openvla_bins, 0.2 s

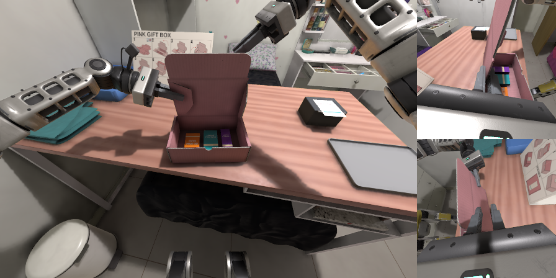R 82 -238 376, -75 45 48, 0 -73 68, 20. L -88 -135 431, 94 18 29, -1 86 -51, 7. Base. Head 0 46. Camera 385, 0 -70 -72

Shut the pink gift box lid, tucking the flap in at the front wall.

95 130 122 126 144 115 47 128 128 128 128 128 128 0 128 128 128 128 128
